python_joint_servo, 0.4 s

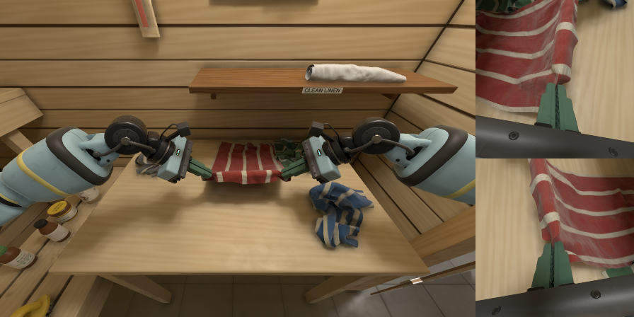R joints 107 55 -73 110 -78 58 -45, 525 -141 929, 16 67 -73, 98 -1 21, 2. L joints 101 45 -65 109 -86 63 -38, 526 89 928, 15 -67 -73, -98 1 -21, 2. Torso joints 355. Base. Head 0 42. Camera 215 0 1263, 74 0 -67, 0 -100 0
right.servo_j([1.865, 0.953, -1.281, 1.912, -1.353, 1.011, -0.777])
right.gripper.move(0.002)
left.servo_j([1.755, 0.790, -1.138, 1.895, -1.508, 1.096, -0.657])
left.gripper.move(0.002)
torso.move(0.355)
base.move(0.000, 0.000, 0.000)
head.move(-0.002, 0.732)

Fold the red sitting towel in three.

right.servo_j([1.981, 0.961, -1.200, 1.948, -1.316, 1.102, -0.716])
right.gripper.move(0.001)
left.servo_j([1.891, 0.800, -1.089, 1.938, -1.462, 1.164, -0.592])
left.gripper.move(0.001)
head.move(-0.004, 0.732)
